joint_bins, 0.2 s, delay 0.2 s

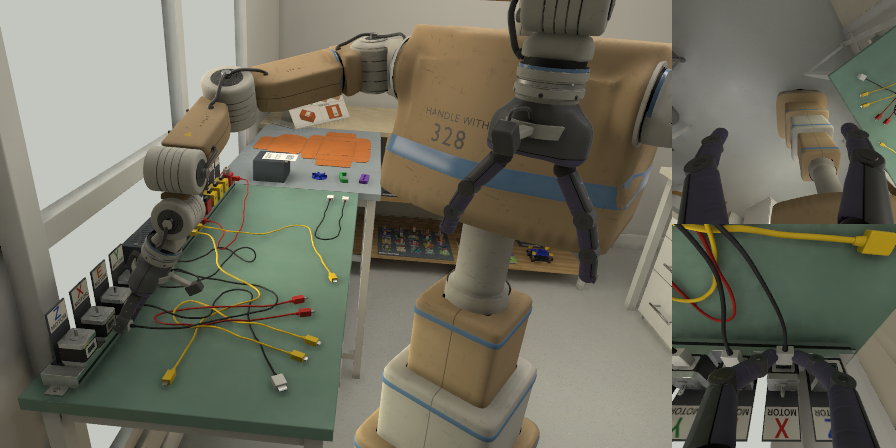R joints 80 30 -105 62 -66 -26 88, 524 -408 56, 28 -36 -89, 81 59 2, 14, tips 0 -14 145, 0 16 146. L joints 140 13 -119 97 -68 45 -100, 377 162 363, 0 0 -100, 0 -100 0, 126, tips 0 75 146, 0 -74 147. Torso joints 556. Base. Camera 850 303 583, -71 -57 -42, -64 77 5

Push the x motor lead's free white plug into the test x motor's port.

128 129 128 127 129 129 126 0 128 128 128 128 128 128 128 128 128 128 128 128 128 255 128 128 128 128 128 128 128 128 128 128
